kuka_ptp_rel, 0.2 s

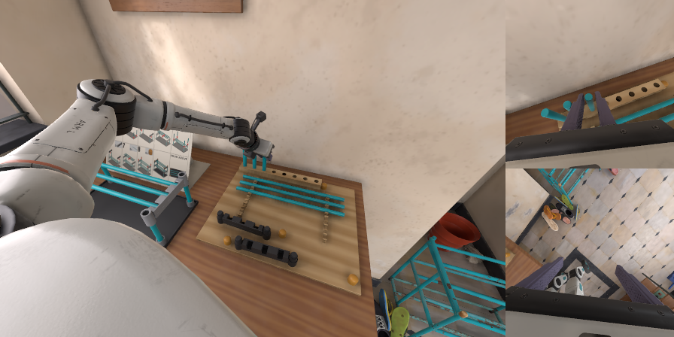R joints 30 107 -17 123 -70 93 -118, 300 -420 266, 0 0 -100, -57 -82 0, 128. L joints 94 57 -120 82 57 -34 59, 661 429 102, 66 10 -74, 15 -99 0, 27. Torso joints 395. Base. Head 40 40. Camera 135 55 573, 59 49 -64, 64 -77 0

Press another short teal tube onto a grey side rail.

R: PTP_REL {A1 0.03, A2 0.02, A3 -0.05, A4 -0.01, A5 0.01, A6 -0.02, A7 -0.03}
L: GRIP(0.0)
